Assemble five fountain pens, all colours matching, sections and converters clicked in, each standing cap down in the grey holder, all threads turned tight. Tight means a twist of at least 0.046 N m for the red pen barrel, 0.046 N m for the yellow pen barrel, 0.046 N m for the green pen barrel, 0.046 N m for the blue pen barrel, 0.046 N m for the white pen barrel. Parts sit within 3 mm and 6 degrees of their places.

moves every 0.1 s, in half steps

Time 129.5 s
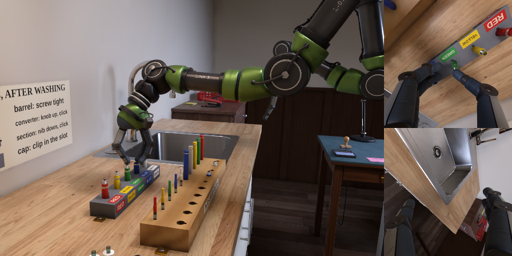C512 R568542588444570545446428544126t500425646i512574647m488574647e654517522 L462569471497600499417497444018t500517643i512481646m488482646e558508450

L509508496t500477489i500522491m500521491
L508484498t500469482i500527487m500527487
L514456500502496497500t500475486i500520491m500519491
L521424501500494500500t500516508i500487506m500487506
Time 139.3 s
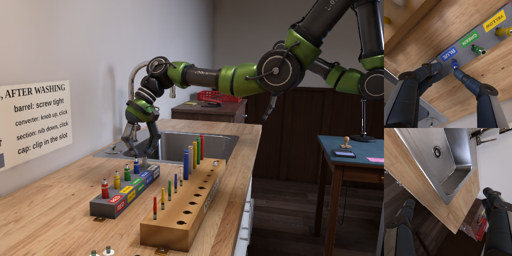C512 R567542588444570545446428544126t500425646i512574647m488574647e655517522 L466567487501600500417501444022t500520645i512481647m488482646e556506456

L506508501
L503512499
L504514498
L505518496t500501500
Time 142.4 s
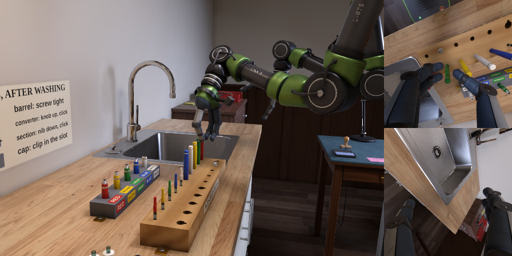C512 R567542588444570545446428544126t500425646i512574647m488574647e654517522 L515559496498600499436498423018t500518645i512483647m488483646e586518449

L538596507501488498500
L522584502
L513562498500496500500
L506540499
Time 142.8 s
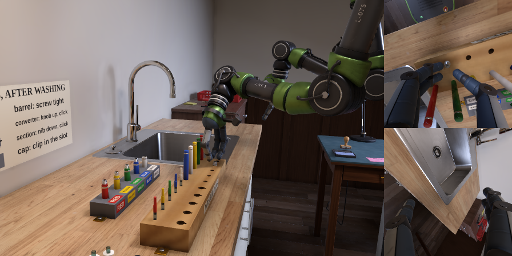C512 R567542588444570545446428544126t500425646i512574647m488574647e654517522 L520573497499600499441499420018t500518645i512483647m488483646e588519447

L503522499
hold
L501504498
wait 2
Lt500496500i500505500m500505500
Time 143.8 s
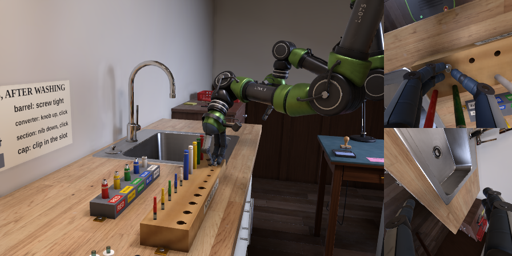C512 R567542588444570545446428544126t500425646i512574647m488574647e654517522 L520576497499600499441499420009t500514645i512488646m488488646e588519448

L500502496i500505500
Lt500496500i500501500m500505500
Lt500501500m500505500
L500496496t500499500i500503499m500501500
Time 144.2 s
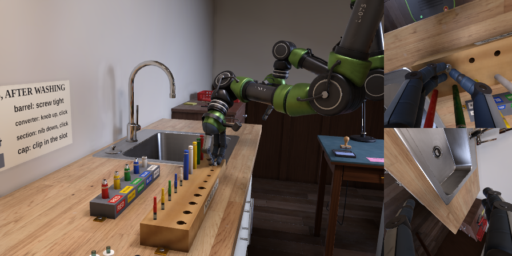C512 R567542589444570545446428544126t500425646i512574647m488574647e654517522 L520576497499600499441499420003t500511645i512489647m488493647e588519448

L502486497t500496498i500506498m500502498
L502466497t500492496i500508497m500503497
L501444498t500494497i500506498m500503498
L500416500500502500500i500507497
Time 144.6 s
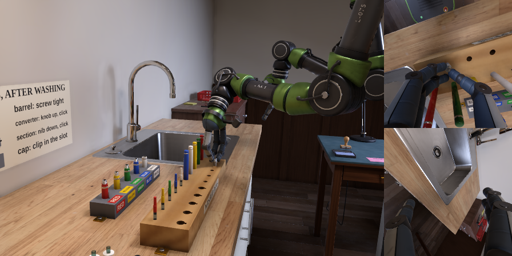C512 R567542588444570545446428544126t500425646i512574647m488574647e654517522 L520572497499600499441499420000t500509644i512490647m488496644e588519447

L496394500501504498500t500496499i500508497
L487378502501510498500
L475378503502512497500t500495499m500501500
L461392506500514496500t500495498i500508497
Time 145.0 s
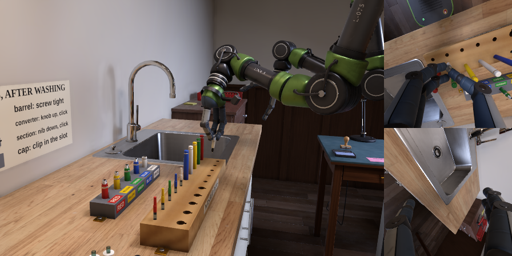C512 R567542588444570545446428544126t500425646i512574647m488574647e654517522 L518554497500600499437500422000t500509644i512490647m488497644e586518450

L447414509500514496500i500509497
L433442513499516497500m500502500
L421466514501516498500t500497499i500508497m500501500
L402492517502518497500t500499500i500506498m500499501
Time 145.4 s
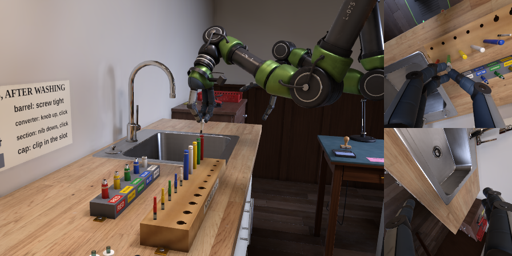C512 R567542588444570545446428544126t500425646i512574647m488574647e654517522 L508543500502600500431501428000t500508644i512490647m488497645e577515456

L389514520502520497500t500500501i500505498m500498501
L378534523500522496500t500499500
L376548525502522497500t500497499i500506498m500499500
L380556522502520497500t500495498m500500499
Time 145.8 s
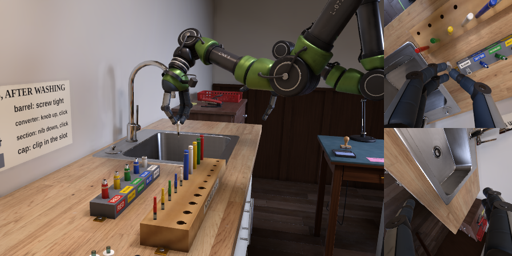C512 R567542588444570545446428544126t500425646i512574647m488574647e654517522 L488547503506600499423504436000t500510645i512490647m488496645e565508462

L389558520504516498500i500507497m500501499
L405550516503514499500t500494497i500508497m500502499
L425540515503510499500t500494497i500509496m500502499
L449528511
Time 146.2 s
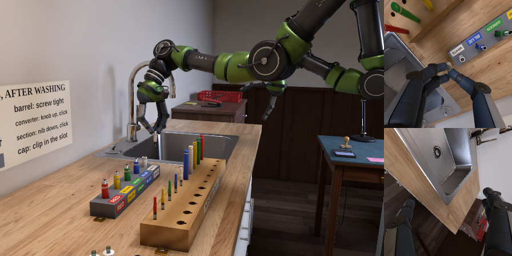C512 R567542588444570545446428544126t500425646i512574647m488574647e655517522 L472555507508600500418506443000t500508644i512490647m488497644e553500467

L468518506m500502499
L485510502t500495498
Lt500498499i500507497m500500501
Lt500500501i500506498m500498502
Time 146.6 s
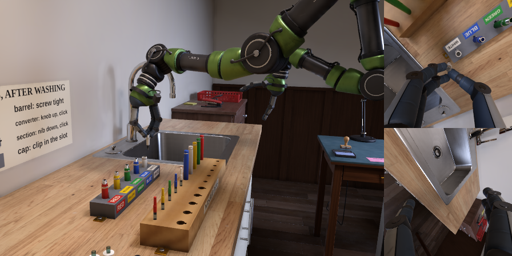C512 R567542588444570545446428544126t500425646i512574647m488574647e655517522 L467558507508600500417507444000t500508644i512490647m488497644e549496468

L501498498m500498501
Lt500499500
L501498498t500497499i500504498
hold
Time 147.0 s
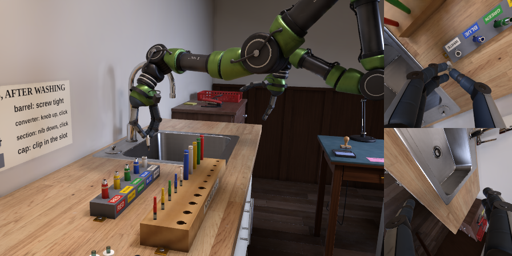C512 R567542588444570545446428544126t500425646i512574647m488574647e655517522 L467558507507600500417506444000t500510646i512491647m488496645e549496468

hold
hold
L499498490499502502500
L497500479495502504500
L494504468493502507500
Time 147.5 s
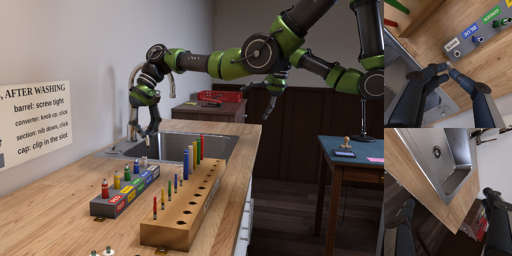C512 R567542588444570545446428544126t500425646i512574647m488574647e655517522 L467558507507600500417505444000t500510646i512491647m488496645e549496468

L494510464492500509500
L497514470493500507500
L498516480494500506500
L501520491
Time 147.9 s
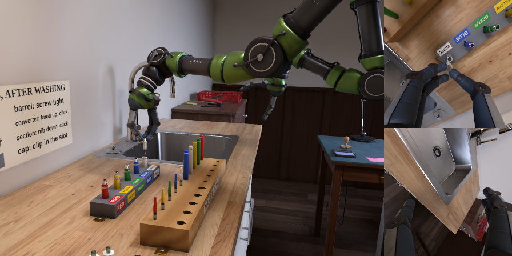C512 R567542588444570545446428544126t500425646i512574647m488574647e655517522 L466560502503600496417500445000t500510646i512491647m488496645e551498466

L501526494
L502530497
L501530498
L503528499
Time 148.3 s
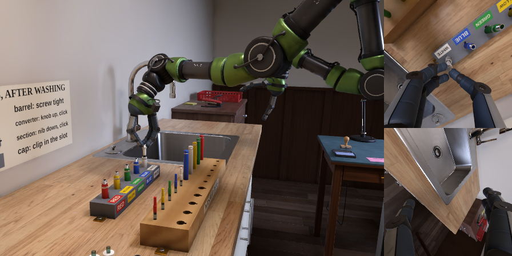C512 R567542588444570545446428544126t500425646i512574647m488574647e655517522 L465565501502600495417499445000t500510646i512491647m488496645e551498466

L503528499
L503526499
L501524498
L501520498
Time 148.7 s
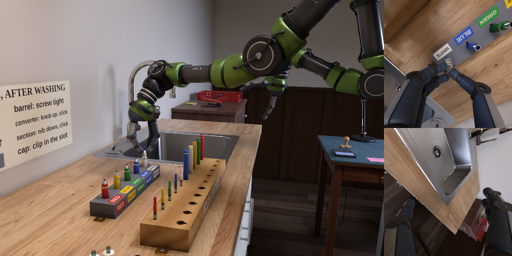C512 R567542588444570545446428544126t500425646i512574647m488574647e655517522 L465570501502600495417499445000t500510646i512491647m488496645e550497467

L501518498
L501512498
L504506498
Lt500496499i500505499
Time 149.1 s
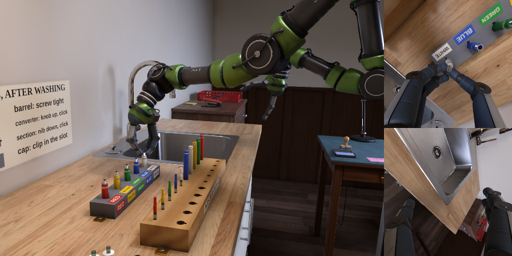C512 R567542588444570545446428544126t500425646i512574647m488574647e655517522 L465571501502600495417499445000t500510645i512491646m488496645e549497467

Lt500496498m500501500
Lt500495497i500506498m500502499
Lt500495497i500507497
Lt500498500i500504499m500501500
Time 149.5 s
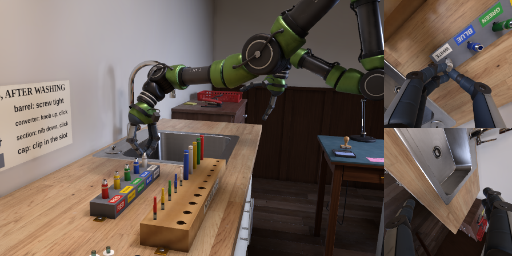C512 R567542588444570545446428544126t500425646i512574647m488574647e655517522 L465571501502600495417499445000t500509644i512491646m488497645e549497467

Lt500500501i500500501m500499500
L504500498t500502501i500498501m500497501
Lt500503500i500497500m500495500
Lt500504500i500496500m500494501
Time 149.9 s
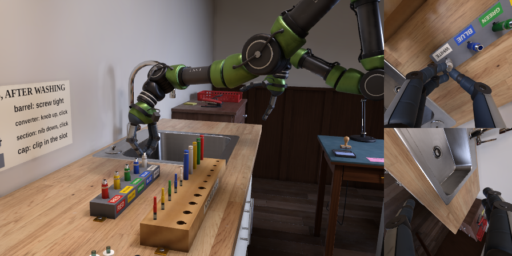C512 R567542588444570545446428544126t500425646i512574647m488574647e655517522 L465571501502600495417499445002t500511645i512489647m488495645e549497467

L502500497t500509500i500491500m500489501
L502494497502500501500t500511500i500491500m500489501
L502484497t500507500i500494500m500491501
L506476499503500502500
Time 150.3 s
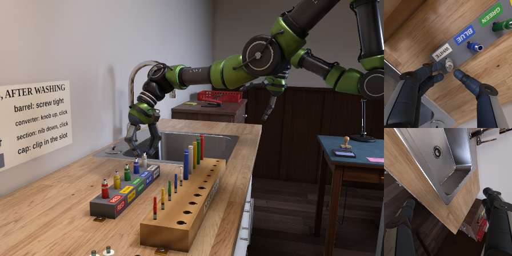C512 R567542588444570545446428544126t500425646i512574647m488574647e655517522 L465571501502600495417499445021t500521645i512481647m488484646e550498467

L510472499504500500500m500497500
L516476501506500501500t500499500m500498500
L526484500506500501500
L528490501506500501500
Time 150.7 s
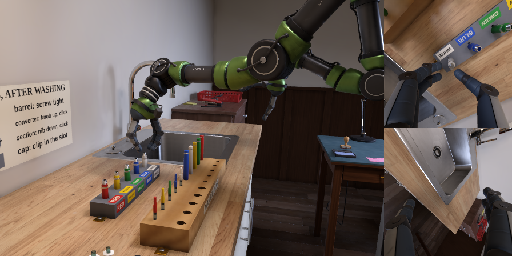C512 R567542588444570545446428544126t500425646i512574647m488574647e655517522 L467567501501600498417500445022t500520645i512481647m488481646e553501465

L523494500
L516500501
L510506499502500501500
L506510499
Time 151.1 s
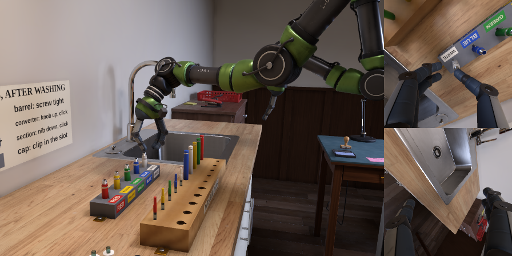C512 R567542588444570545446428544126t500425646i512574647m488574647e655517522 L470567502500600500417500445022t500520645i512481647m488481646e556503463

L503512499
L502514497
L505520496
L506526494t500502501
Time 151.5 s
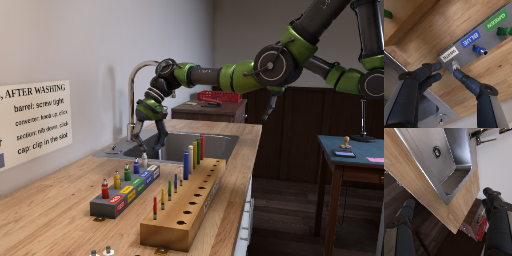C512 R567542588444570545446428544126t500425646i512574647m488574647e655517522 L470568502499600500417499445020t500518644i512481647m488481646e556503463

L507534493
L507536493
Lt500505503
Lt500506504
